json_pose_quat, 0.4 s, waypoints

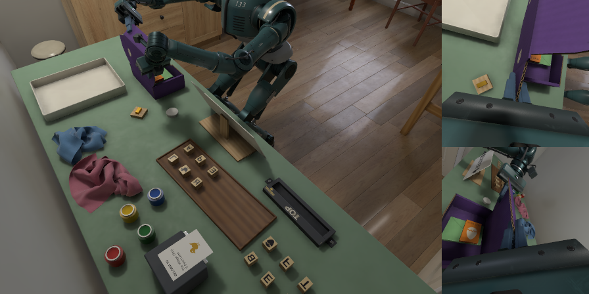R 577 -61 221, 39 88 -27, 57 0 82, 3. L 603 126 132, 1 -54 -84, -100 0 -2, 3. Base. Camera 929 1041 788, -38 -53 -76, -81 59 -1
{"right": {"position": [0.577, -0.061, 0.221], "rotation": [0.040, -0.367, -0.708, -0.603], "gripper": 0.003}, "left": {"position": [0.603, 0.126, 0.132], "rotation": [0.194, 0.677, -0.680, 0.206], "gripper": 0.003}, "base": [0.000, 0.000, 0.000]}

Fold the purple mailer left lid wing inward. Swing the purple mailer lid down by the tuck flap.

{"right": {"position": [0.572, -0.061, 0.211], "rotation": [-0.093, -0.242, -0.704, -0.661], "gripper": 0.005}, "left": {"rotation": [0.199, 0.679, -0.678, 0.202], "gripper": 0.005}}
